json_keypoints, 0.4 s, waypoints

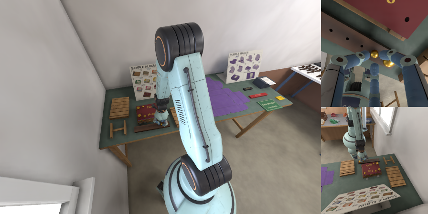R 334 -143 46, -1 0 -100, -52 -86 0, 22, tips 0 -19 147, 17 10 147, -16 9 146. Base. Head -43 50. Camera 27 157 731, 47 -45 -76, -69 -73 0
{"arm": {"points": [335.2, -143.7, 165.8, 344.6, -125.6, 45.7, 323.1, -161.2, 45.9], "thumb": [0.0, -18.7, 146.6], "index": [16.5, 9.5, 146.8], "middle": [-16.0, 9.5, 146.3]}, "base": [0.0, 0.0, 0.000], "head": [-0.757, 0.865]}

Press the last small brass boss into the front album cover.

{"arm": {"points": [336.2, -142.9, 154.9, 345.4, -124.9, 34.9, 324.1, -160.3, 35.0], "thumb": [0.0, -18.4, 146.2], "index": [16.3, 9.5, 146.1], "middle": [-15.8, 9.3, 146.2]}, "head": [-0.755, 0.865]}
